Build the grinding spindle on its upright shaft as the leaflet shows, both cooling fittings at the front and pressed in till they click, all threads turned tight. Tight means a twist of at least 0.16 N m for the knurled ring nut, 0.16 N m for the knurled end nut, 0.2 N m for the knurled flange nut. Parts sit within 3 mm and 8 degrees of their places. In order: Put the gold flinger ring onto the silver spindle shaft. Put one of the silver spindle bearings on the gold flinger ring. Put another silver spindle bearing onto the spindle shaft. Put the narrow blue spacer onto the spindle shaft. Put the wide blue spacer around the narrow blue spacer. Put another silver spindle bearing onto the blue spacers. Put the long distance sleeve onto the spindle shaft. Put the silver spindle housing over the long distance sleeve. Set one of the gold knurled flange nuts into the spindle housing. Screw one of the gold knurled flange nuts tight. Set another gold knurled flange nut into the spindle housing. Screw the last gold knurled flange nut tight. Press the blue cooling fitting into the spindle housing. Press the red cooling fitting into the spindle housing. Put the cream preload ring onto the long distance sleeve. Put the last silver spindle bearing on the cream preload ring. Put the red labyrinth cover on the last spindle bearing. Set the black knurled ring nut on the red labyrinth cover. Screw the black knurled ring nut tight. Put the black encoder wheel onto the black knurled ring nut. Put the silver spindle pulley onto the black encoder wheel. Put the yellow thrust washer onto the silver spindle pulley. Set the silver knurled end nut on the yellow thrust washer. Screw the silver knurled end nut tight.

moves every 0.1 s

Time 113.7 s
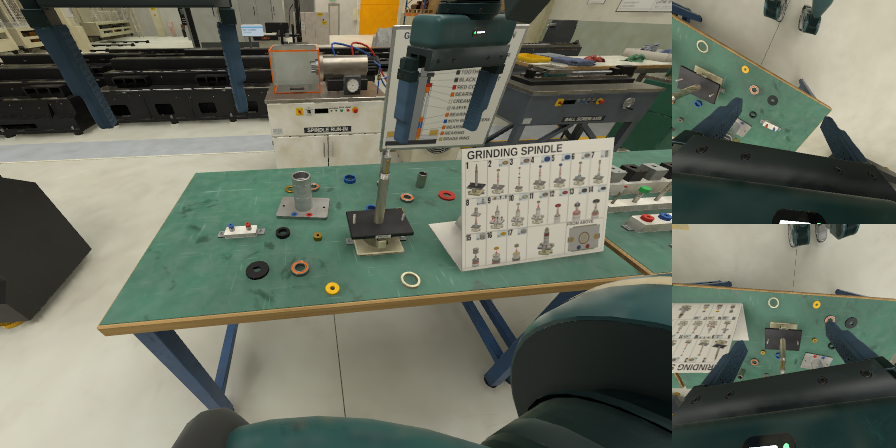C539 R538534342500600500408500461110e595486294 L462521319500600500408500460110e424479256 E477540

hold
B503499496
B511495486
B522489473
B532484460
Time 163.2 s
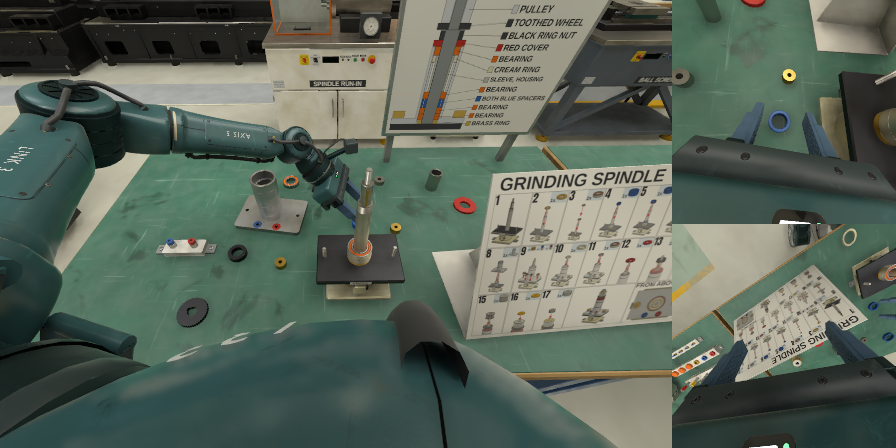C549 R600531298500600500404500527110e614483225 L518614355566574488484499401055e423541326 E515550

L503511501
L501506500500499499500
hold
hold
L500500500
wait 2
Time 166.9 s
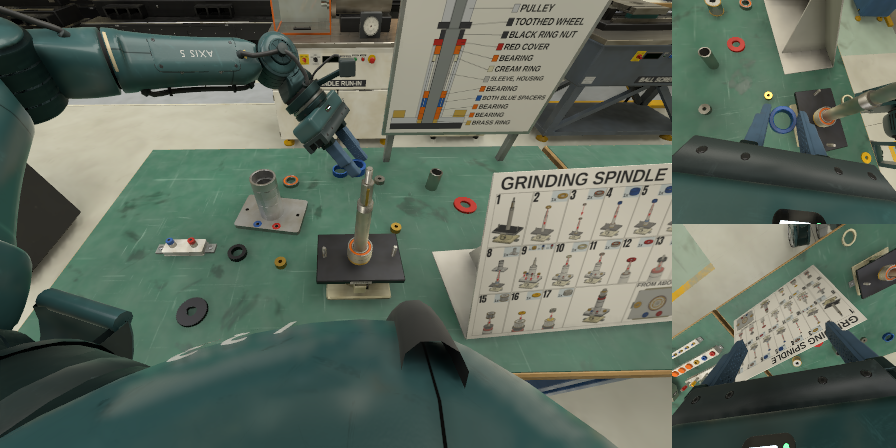C549 R600531298500600500404500527110e614483225 L513575350563573476465499406036e417525323 E515550

L494456480500508500500
L495459473500507500500
L497463467500505500500
L498467462499505500500
L501472460499504500500e492483490
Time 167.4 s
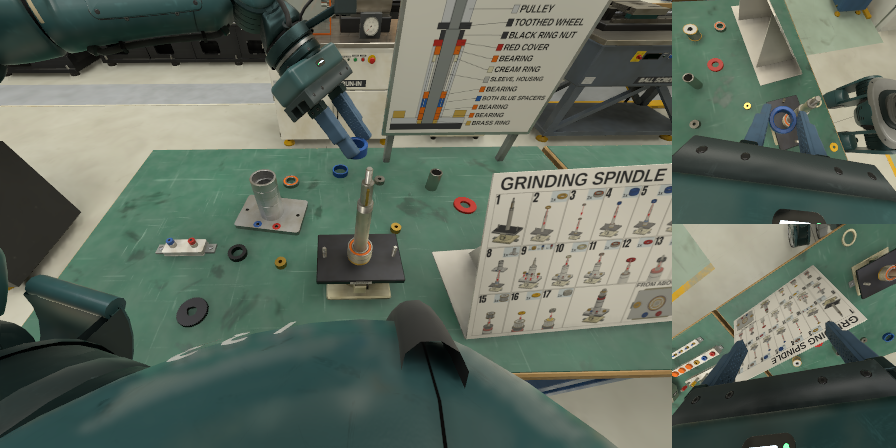C549 R600531298500600500404500527110e614483225 L511554333560574469455499411036e411516318 E515550

L504477463500503500500
L506487472500503500500
L507496482
L505499490
L503499496
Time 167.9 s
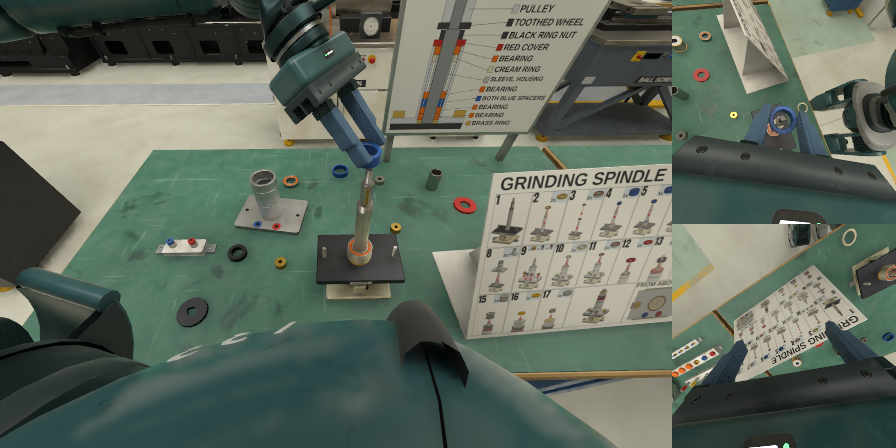C549 R600531298500600500404500527110e614483225 L514549321559574467452499412036e410511316 E515550

L501500498
hold
hold
hold
hold
L502510499500500500490
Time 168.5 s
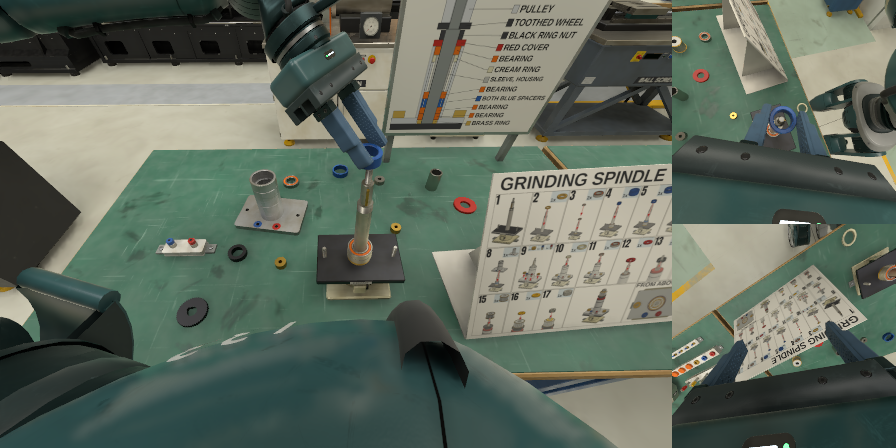C549 R600531298500600500404500527110e614483225 L514550321559573467452499412036e410511316 E515550

L503520499
L503521499
L501517500
L500515500
L499514500
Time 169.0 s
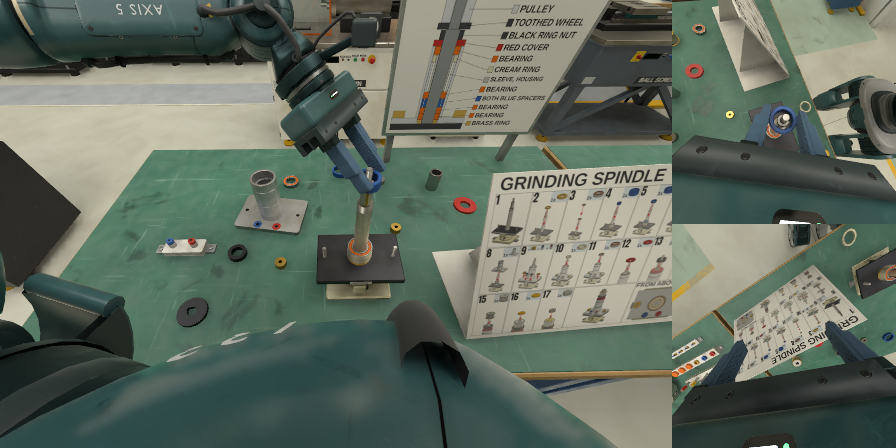C549 R600531298500600500404500527110e614483225 L515559320559573467452499412036e411515318 E515550

L500516500
L500519500
L500517500e502504502
L500513500e501502501
L500516500e501505502
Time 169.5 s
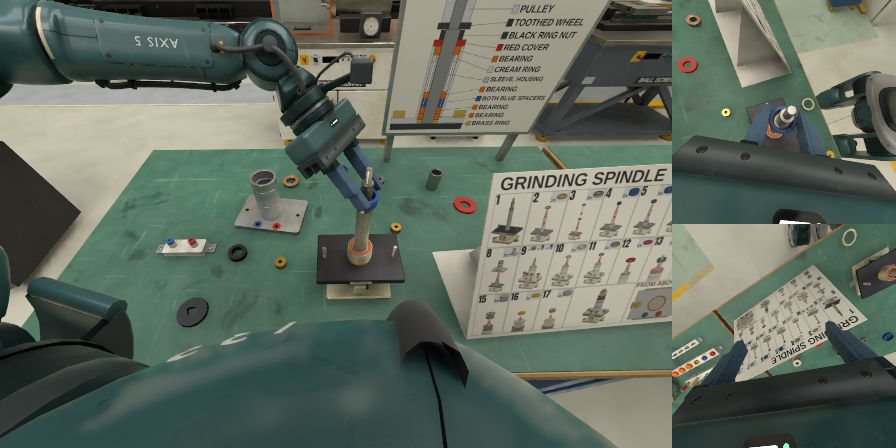C549 R600531298500600500404500527110e614483225 L515569320559573467452499412036e411518319 E515550

L500524501e501509503
L500534501e504514505
L500541501e505518506
L500543501e505519506
L500540501e505517505
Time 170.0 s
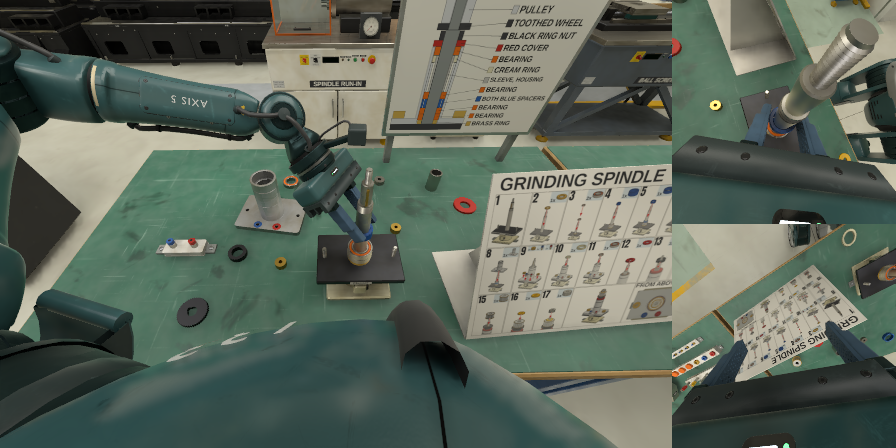C549 R600531298500600500404500527110e614483225 L515589320559573466452499412036e412526321 E515550

L500531501
L500521500
L500510500
hold
hold
L500500501500500500510
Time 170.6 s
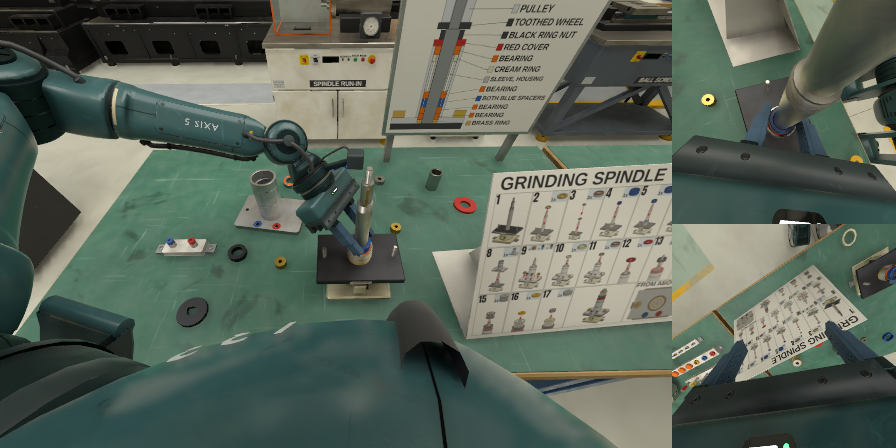C549 R600531298500600500404500527110e614483225 L515597320559573467452499412036e414530322 E515550

L500500501500500500509
L500500500
hold
hold
hold
L491489508
